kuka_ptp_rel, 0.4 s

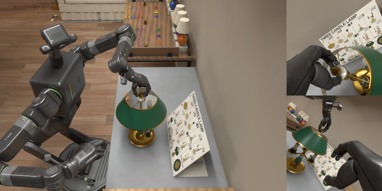R joints 119 112 -105 112 153 -61 -70, 332 -374 340, 35 54 -76, 41 64 65, 49, tips 15 15 124, 24 79 125, 6 78 125, -10 40 66, -22 39 60. L joints 119 11 -90 99 79 -100 102, 456 -22 374, 0 0 -100, -96 -29 0, 27, tips 15 -26 124, 24 -68 125, 6 -68 125, -10 -40 64, -22 -40 57. Torso joints 260. Base. Camera 612 -890 1197, -12 72 -69, 99 16 0

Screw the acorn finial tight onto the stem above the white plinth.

L: PTP_REL {A1 0.03, A2 0.33, A3 0.13, A4 0.28, A5 -0.03, A6 0.15, A7 -0.50}
L: GRIP(18.2)
L: SET_thumb({thumb_x -0.1, thumb_y -5.2, thumb_z 0.0})
L: SET_index({index_x 0.0, index_y 3.7, index_z 0.0})
L: SET_middle({middle_x 0.1, middle_y 4.2, middle_z -0.6})
L: SET_little({little_x 0.7, little_y 1.0, little_z 1.8})
